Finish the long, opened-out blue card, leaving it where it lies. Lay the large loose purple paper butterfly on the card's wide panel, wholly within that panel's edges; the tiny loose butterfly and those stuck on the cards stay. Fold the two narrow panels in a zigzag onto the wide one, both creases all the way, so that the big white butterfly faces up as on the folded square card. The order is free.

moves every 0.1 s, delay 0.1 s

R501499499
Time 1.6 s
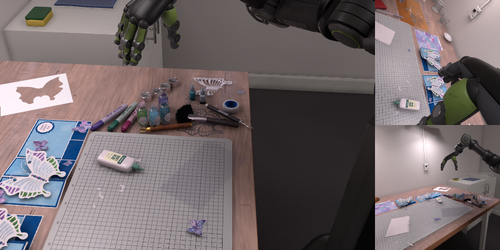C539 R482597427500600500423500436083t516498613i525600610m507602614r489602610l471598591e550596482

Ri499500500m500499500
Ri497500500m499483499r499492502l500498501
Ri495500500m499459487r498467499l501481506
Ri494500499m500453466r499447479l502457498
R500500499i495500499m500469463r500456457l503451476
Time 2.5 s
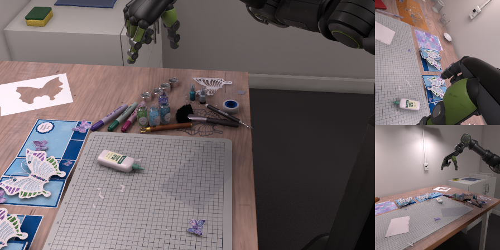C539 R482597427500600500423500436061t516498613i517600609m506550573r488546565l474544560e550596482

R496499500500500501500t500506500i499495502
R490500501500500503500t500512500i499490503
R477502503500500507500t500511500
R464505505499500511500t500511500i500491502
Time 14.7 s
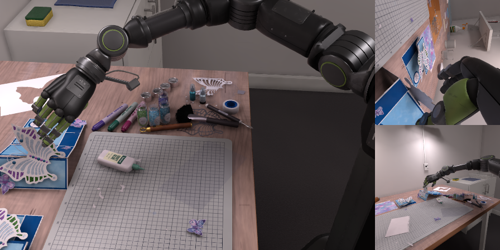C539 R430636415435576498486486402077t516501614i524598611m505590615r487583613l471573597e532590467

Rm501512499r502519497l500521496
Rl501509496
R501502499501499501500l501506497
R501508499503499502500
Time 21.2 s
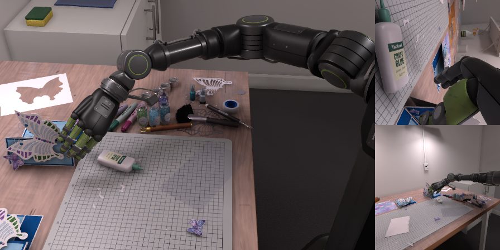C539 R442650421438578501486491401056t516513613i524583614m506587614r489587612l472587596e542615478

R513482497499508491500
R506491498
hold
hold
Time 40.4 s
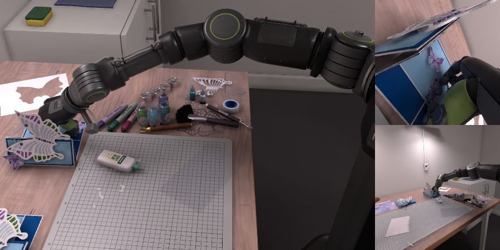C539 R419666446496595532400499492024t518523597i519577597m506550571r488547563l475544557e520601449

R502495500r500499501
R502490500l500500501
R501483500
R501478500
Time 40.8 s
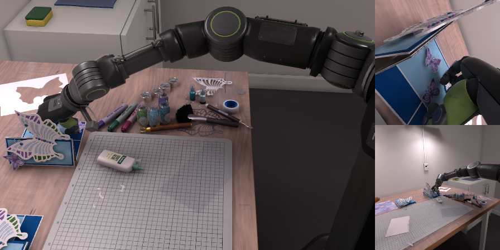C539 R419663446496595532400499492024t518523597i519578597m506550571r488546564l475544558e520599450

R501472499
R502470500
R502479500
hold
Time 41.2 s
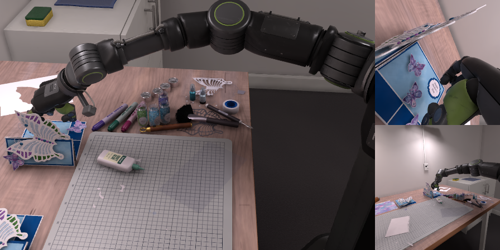C539 R419653446496595532400499492024t518523597i519578597m506550571r488546564l475544558e521596452

hold
hold
hold
Rt500499503i500503504m500500503r500500501
Rt499493511i501510511m499504520r500497512l500499504
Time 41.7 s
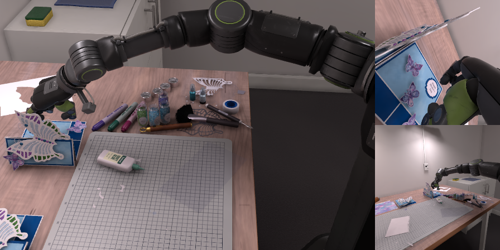C539 R419653446496595532400499492025t518523598i519579599m506550572r488546564l475544558e521596452

Rt499483515i503517512m499517536r499506535l500502521
Rt498478512i504517507m500547538r499533546l497522536
Rt499483506i504509502m501542524r500553533l495547529
Ri503504500m501531507r501545512l496548512
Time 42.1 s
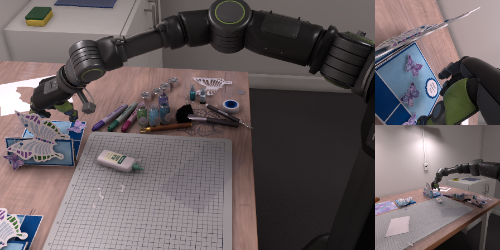C539 R419653446496595532400499492074t516502614i523599610m506586615r487574612l471563595e521596452

Rt500496500i502502500m501516499r502525499l499530499
Rr501509498l501513496
R502498500t500502500i501497501m500500499r501499499l501503499
R505496501501498500500t500508500i500492503m500491500r500491500l502496502
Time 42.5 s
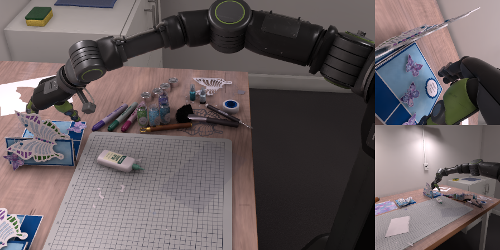C539 R419653446496595532400499492083t516499614i525599610m506601614r489597612l471594593e521596452

R510495501501495501500t500511500i500490503m500488500r500490500l501491504
R518492502501490502500t500510499i500490502m500488500l501491504
R525491501502485503500t500509500i500490502m500489500r500494499l500497501
R530490498502483504500t500509500i500497501m500495500r500498499l500496501
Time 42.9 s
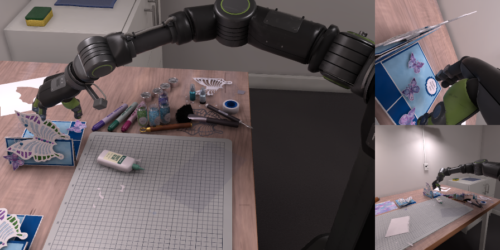C539 R425650447490594534402497479059t516511613i525587613m506586615r489586612l472585596e528597464

R531491495502482504500t500503500i500499500m500496500r500497500l500498501
R531492493503481504500t500502500i500497501l501500500
R530493491503481504500i500499500m500499500l500499500
R530495488503482504500t500506499i500497500m500498499r500499500
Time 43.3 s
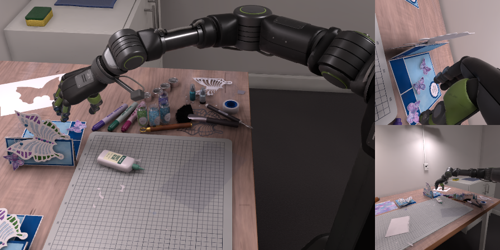C539 R437647444474591532412491454051t516515614i525583614m506582615r489583612l472584597e540612477

R531497485503482504500t500502500i500499500m501500500
R529499482503482503500t500504499i500501500m500499500
R526501480503482503500t501509499i500497500m500498500
R521502479503481504500t500499500i500500501m500501500
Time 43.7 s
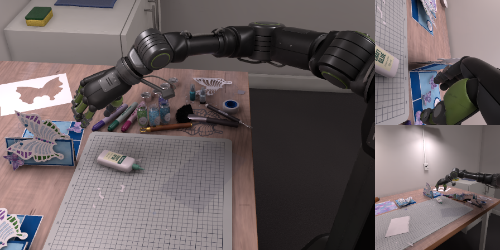C539 R449646437461588527427489433044t516521613i525582614m506581614r489583612l472580598e549621481

R516504478503481504500t500497500m500501500
R507504477503482504500
R499506477503482503500
R491507481503481503500
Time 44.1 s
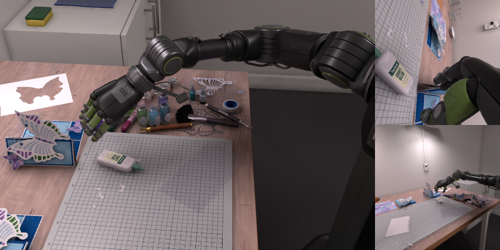C539 R452648427450584519448488415047t516518613i525581614m507582614r489583612l472580598e551621481

R485509487503482503500
R480509494502482504500
R476509498502481504500
R474508499502481505500
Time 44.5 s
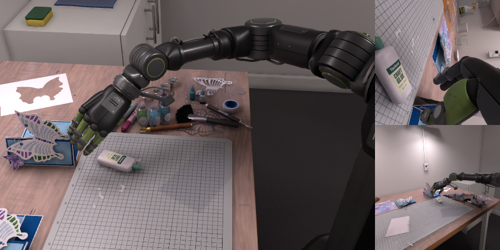C539 R444652424442581508473490404047t516518613i525581614m507582614r489583612l472580598e543616479

R474506499503482505500
R479503500502485504500
R483500502502488503500
R486499502501491503500
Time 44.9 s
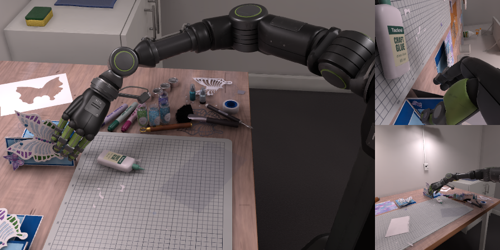C539 R434654424438578497495492400047t516518613i525581614m507582614r489583612l472580598e533603471

R489499500501494503500
R493500498500495502500
hold
hold
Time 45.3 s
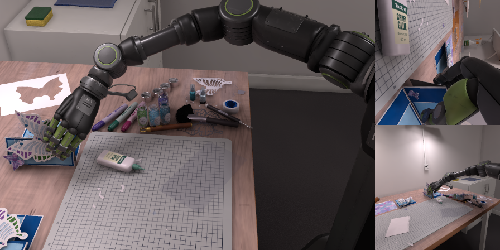C539 R430654424436576493503493400047t516518613i525581614m507582614r489583612l472580598e528598465

hold
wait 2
R502499499
hold
hold
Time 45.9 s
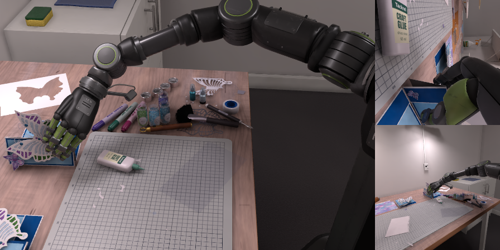C539 R430654424436576493502493400047t516518613i525581614m507582614r489583612l472580598e529598465

hold
Rt500504500i500495500m500496500r500496500l500495501
Rt500510500i500490500m500490500r500491500l500490502
Rt500512500i500487499m500488500r500488500l500488501
Rt500511501i500494500m500488500r500488500l500495501
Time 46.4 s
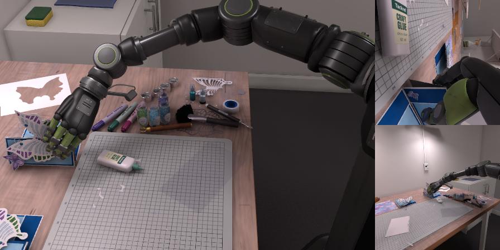C539 R430654424436576493502493400034t516524613i525572614m507576614r489577612l472573599e529598465

Rt500509500i500495499m500495500r500494500l500497500
Rt500503500m500495500r500494500
Rt500503500m500499500l500498500
Rt500505499i500499500m500497500l500498500
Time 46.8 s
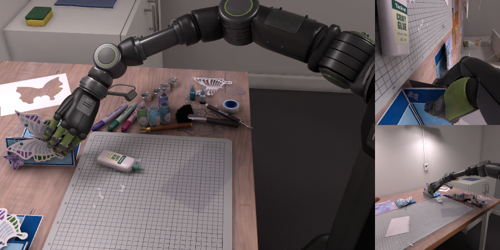C539 R430654424436576493502493400016t516533613i524562613m506567614r489567612l472568599e529598465

Rt500501500i501503501l500503500
R502499500499501500500t500501500l500499500
R501499500498502500500
R501498501496503500500t500501500
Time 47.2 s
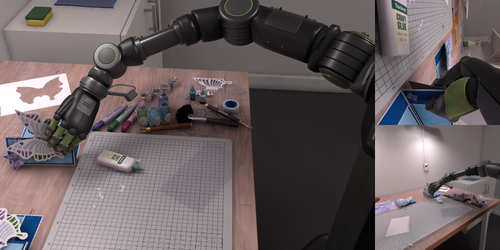C539 R430654424436576493502492400013t516535613i525563613m506565614r489565612l472568599e529599466

R501498502494504500500l501498500
R501498502492505500500
R500499502491506501500
R500499502490507501500l500501500
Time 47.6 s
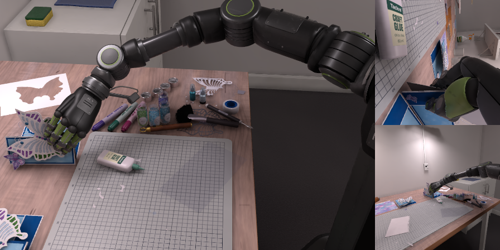C539 R430654424435576490495483402013t516535613i525564613m506565615r489565612l472566599e531601468

R501499502490507501500
R501500503490507501500
R501500503490507502500
R501501503490507502500r500500499
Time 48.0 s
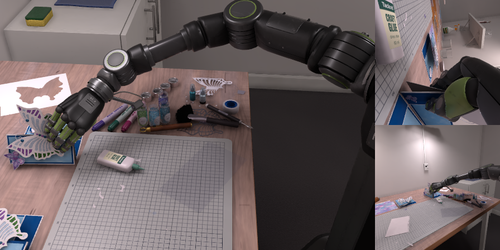C539 R430654425433573486486469406013t516535613i525564613m506565615r489565612l472567599e533605472

R502501502491506502500
R502501501492505502500
R502500501493505502500
R501500500495504501500
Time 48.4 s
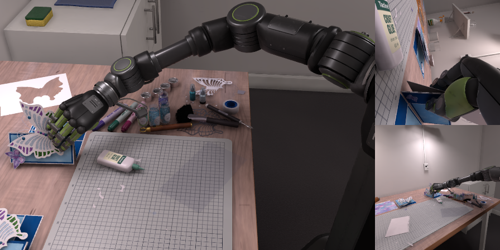C539 R430655426430569483479457412013t516535613i525564613m506565615r489566611l472567599e536608474

R501500501497503501500r500499500
Rt500501500
hold
Rt500502500
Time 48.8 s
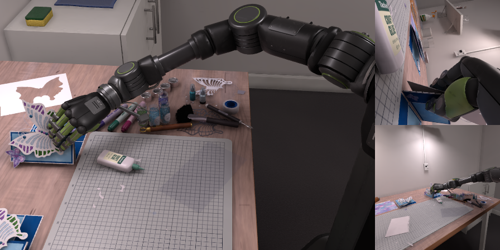C539 R430655427428568483477453415013t516535613i525564613m506565615r489565611l472567599e536609474

Rt501502500
R501499499t501498500i500505501m500504500r500503500l500503500
Rt501492500i500509501m500507500r500506500l500507500
Rm500507500r500508500
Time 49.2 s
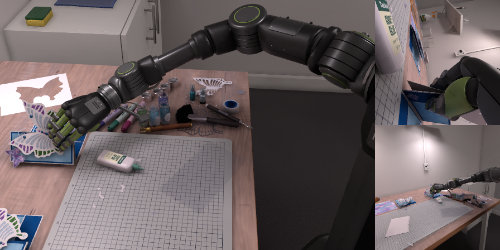C539 R430655427429568483477453415019t517533614i525568614m507568614r489568611l472570599e536609474

Rm500504500r500505500
Rt499498500
hold
R503498499500499499500
R507497499502498498500
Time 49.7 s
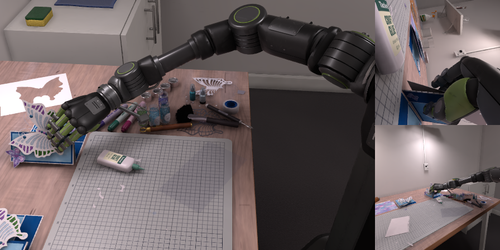C539 R430655427429568482477454415028t516528614i525572614m507572615r489573611l472573599e537609474

R512494501505498497500
R517489503508498496500
R520484504510498494500
R520479504512498493500
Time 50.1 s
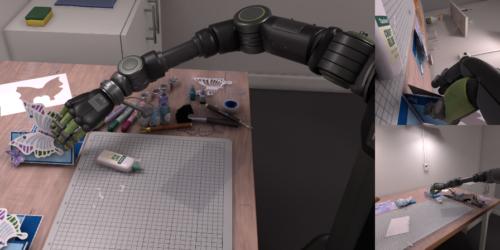C539 R435652427433573486477462410028t516528614i525572614m507572615r489573611l472573599e542610479

R517475503513499492500
R506474493513502493500
R493477482512506495500
R481486476510510496500
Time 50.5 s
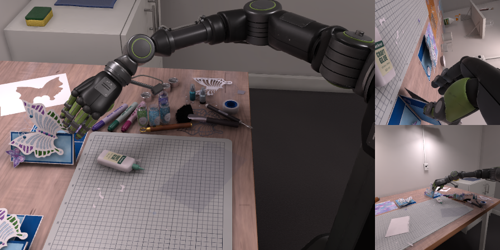C539 R440643427440580500474481405028t516528614i525572614m507572615r489573611l472573599e541605479

R474497479508513497500
R471507487507514497500
R471514494506515498500
R474517501504512499500
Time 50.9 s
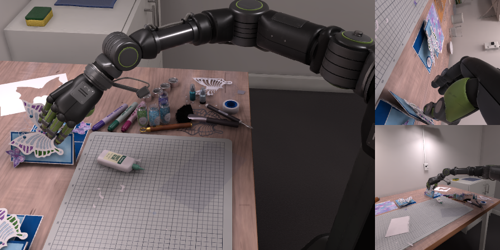C539 R429643420447582519457493410028t516528614i525572614m507572615r489573611l472573599e530603468

R478517505503509500500
R487513510
R495508512499502501500
R500505513497500502500
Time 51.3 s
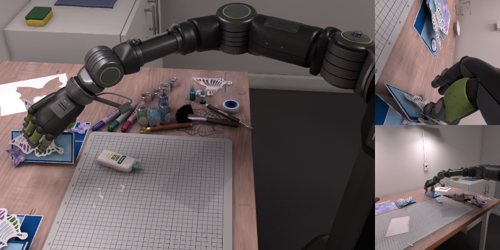C539 R422650423450582528447497415028t516528614i525572614m507572615r489573611l472573599e527603463

R501504512496500503500
R501505511497500503500
R500506509497500502500
R500507508497500502500
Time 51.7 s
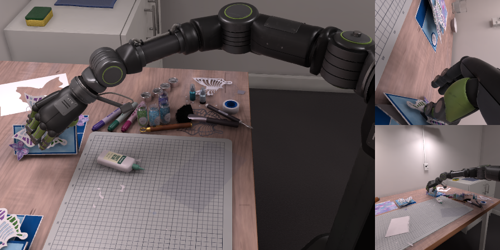C539 R421652428447582524447491415028t516528614i525572614m507572615r489573611l472573599e529604466

R500507507497500502500
R500507506497500502500
R501507505497500502500
R501506504
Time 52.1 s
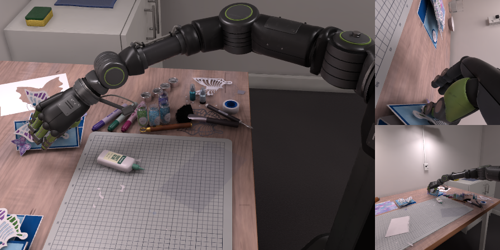C539 R421655430445581520448485416028t516528614i525572614m507572615r489573611l472573599e529605467

R501504502498500501500
R502503502
R502502502
R502501501
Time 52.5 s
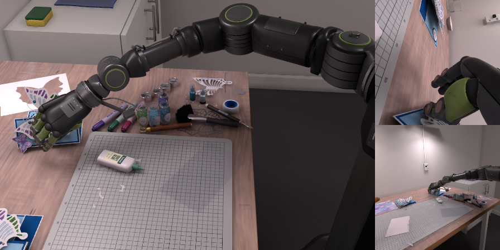C539 R421658432444581518448483416028t516528614i525572614m507572615r489573611l472573599e530605467

hold
R501499499
hold
R501498499t500504500i500498500m500497500r500498500l500497500
R501492499501500501500t500506500i500495500m500494500r500496500l500495500
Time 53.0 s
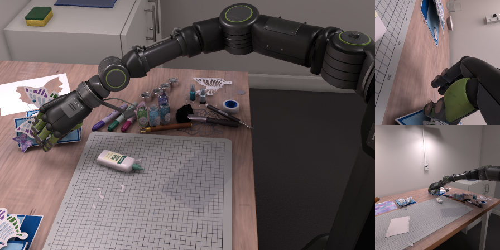C539 R421658432444581518448483416027t516529614i525572614m507572615r489573611l472572599e530605467

R501484498501499501500t500506500r500496500l500494500
R500474500504498502500t500506500i500496500m500494500r500496500l500494500
R499467504507496504500t500506500i500497500m500494500r500496500l499495500
R497464510510494506500t500506500i500496500m500494500r500496500l499495500
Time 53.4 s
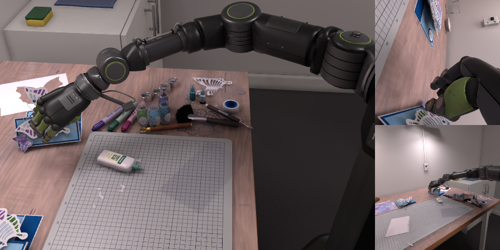C539 R420649433441578521451486414013t516536614i525567613m507564615r489567611l473562599e531604469

R495465514511493507500t500507499i500495499m500494499r500496500l500496500
R493467516512493508500t500506499i500495499m500494499r500496500l500496499
R492469516511493509500t500505500i500495499m500494500r500496500
R490473521509493509500t500503500i500495499r500496500
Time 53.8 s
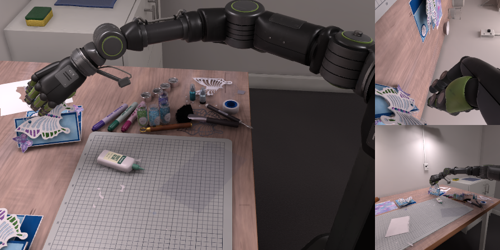C539 R417635439431567526461495408000t516543613i525559612m507557614r489563611l473555598e531603469

R489479526507493508500t500503499r500495500
R490488531506494507500t501506498m500499499r500493500
R491494531504495506500t502512496i499496499m500497498
R494499525502497504500t502512496i499496499
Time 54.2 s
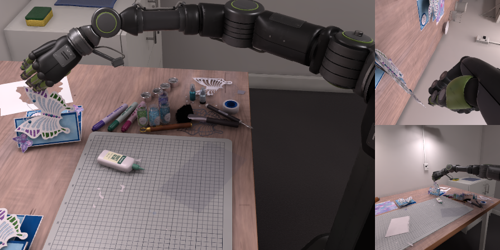C539 R412629451422558524470499405000t516546613i525556611m507555614r489556611l473554598e530602468

R497500517501498502500t501504499i500499500m500498500
R499500507501499501500
hold
hold
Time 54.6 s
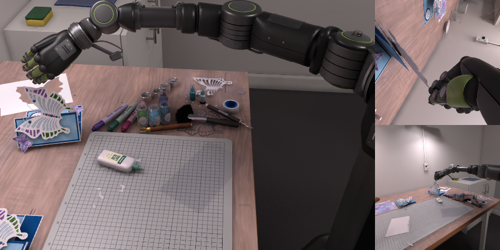C539 R411630456420556523472500404000t516546613i525556611m507555615r489555611l473554598e529602466

Rt500504499
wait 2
Rt500503499
Rt501504499
Rt501505499
R502498498i500498500
R504497493497501501500t500503499
R505498489495502501500
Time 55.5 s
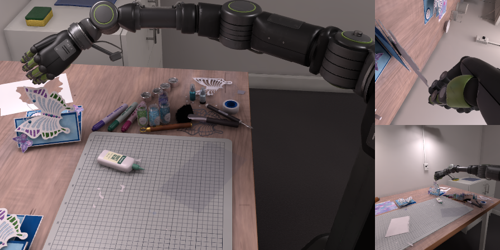C539 R411629455420556523471499404000t516546613i525556611m507555615r489555611l472555598e530602467

R504504491t500504499
R503508494
R502510497
R501508499499500501500t501503499
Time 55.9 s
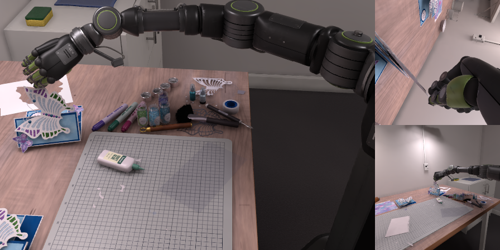C539 R412632452421556523470495405000t516545613i525555611m507555615r489555611l472555598e531603469

R501505502
R500504506498500501500t501505499
R500504508497501501500t501509497i499499499m499497498r500496500l500498500
R499504509496502501500t501510496i499498499
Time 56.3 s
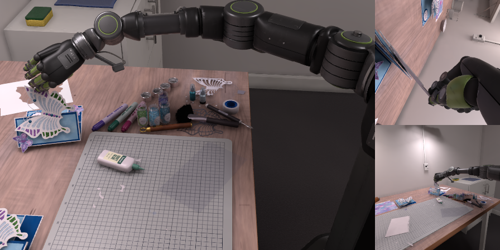C539 R412634454420556521469492405000t516545613i525554610m507555615r489554611l472555598e531603469

R499505510495502501500t501508497i500499500
R499505509495502502500m500497499
R500505508496503502500
R500504506496503502500t502509497r500501500l500502500
